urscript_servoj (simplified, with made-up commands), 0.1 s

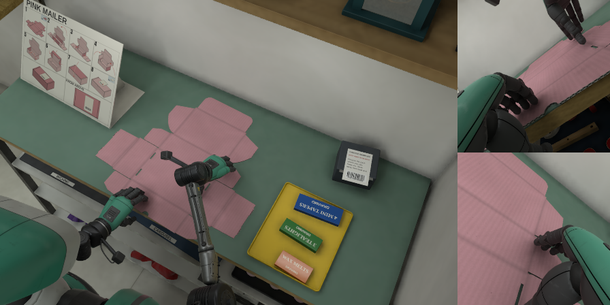R joints 41 18 -37 92 6 -82 47, 595 -118 23, 2 0 -100, 98 -21 2, 96, tips 15 -12 123, 21 106 124, 5 107 125, -13 107 122, -28 104 102. L joints 28 44 -75 124 -41 -67 86, 421 48 -5, 55 -8 -83, -82 12 -56, 57, tips 15 -11 124, 21 -83 125, 4 -84 125, -12 -83 122, -27 -85 109. Torso joints 239. Base. Camera 2 -426 1208, 50 21 -84, 40 -91 1
right: servoj([0.7213, 0.3163, -0.6517, 1.6047, 0.1103, -1.4369, 0.8275])
right: rq_move(0)
right: set_thumb([0.015, -0.012, 0.123])
right: set_index([0.021, 0.106, 0.124])
right: set_middle([0.005, 0.107, 0.125])
right: set_ring([-0.013, 0.107, 0.122])
right: set_little([-0.028, 0.104, 0.102])
left: servoj([0.4860, 0.7660, -1.3122, 2.1693, -0.7113, -1.1713, 1.4992])
left: rq_move(103)
left: set_thumb([0.015, -0.011, 0.124])
left: set_index([0.021, -0.083, 0.125])
left: set_middle([0.004, -0.084, 0.125])
left: set_ring([-0.012, -0.083, 0.122])
left: set_little([-0.027, -0.085, 0.109])
set_torso([0.239])
set_base([0.000, 0.000, 0.0000])

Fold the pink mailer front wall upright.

right: servoj([0.7197, 0.3166, -0.6510, 1.6079, 0.1077, -1.4405, 0.8313])
right: set_thumb([0.016, -0.013, 0.123])
right: set_middle([0.005, 0.108, 0.125])
left: servoj([0.4750, 0.7476, -1.3156, 2.1681, -0.7132, -1.2013, 1.4908])
left: rq_move(108)
left: set_index([0.021, -0.082, 0.125])
left: set_middle([0.004, -0.081, 0.125])
set_base([0.000, 0.000, 0.0001])
